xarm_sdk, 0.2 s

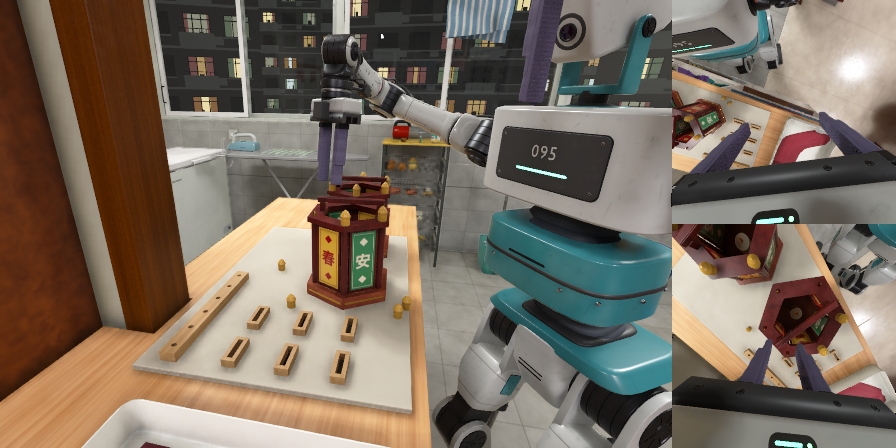R 434 -282 280, 10 5 -99, -28 96 2, 44. L 330 201 455, 0 0 -100, 0 100 0, 128. Base. Camera 645 440 442, -28 -90 -34, -95 30 1
right.set_servo_cartesian([433.7, -282.4, 280.2, 178.6, 6.1, -163.8])
right.set_gripper_position(289)
left.set_servo_cartesian([330.0, 200.8, 454.6, -179.9, 0.1, -179.9])
left.set_gripper_position(850)
base.move(0.0, 0.0, 0.0)

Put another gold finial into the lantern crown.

right.set_servo_cartesian([472.8, -321.3, 267.3, 179.1, 5.1, -169.2])
left.set_servo_cartesian([330.1, 200.5, 454.6, -179.9, 0.0, -179.9])
base.move(0.1, -0.1, 0.0)
